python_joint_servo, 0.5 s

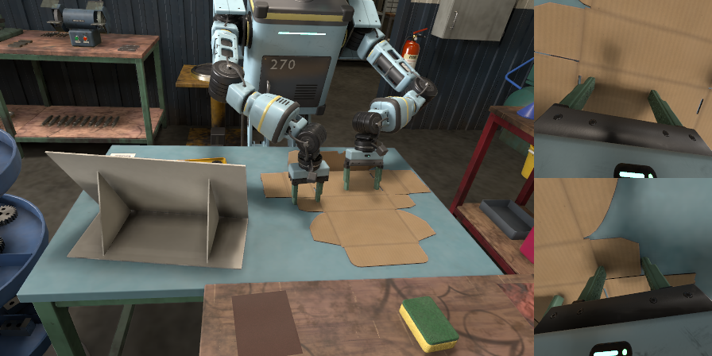R joints 92 10 -99 62 84 -70 53, 548 -54 14, 0 5 -100, 2 -100 -5, 63. L joints 73 35 -79 100 45 -77 63, 500 150 17, 31 -2 -95, -6 -100 0, 94. Torso joints 471. Base. Camera 1366 -361 627, -83 18 -53, 18 98 6
right.servo_j([1.614, 0.179, -1.736, 1.085, 1.462, -1.228, 0.918])
right.gripper.move(0.063)
left.servo_j([1.275, 0.608, -1.375, 1.752, 0.779, -1.344, 1.092])
left.gripper.move(0.094)
torso.move(0.471)
base.move(0.000, 0.000, 0.000)

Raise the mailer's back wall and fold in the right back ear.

right.servo_j([1.661, 0.249, -1.823, 1.322, 1.255, -1.077, 1.172])
right.gripper.move(0.060)
left.servo_j([1.259, 0.601, -1.390, 1.717, 0.780, -1.314, 1.067])
left.gripper.move(0.095)
torso.move(0.469)
base.move(0.000, 0.000, 0.001)
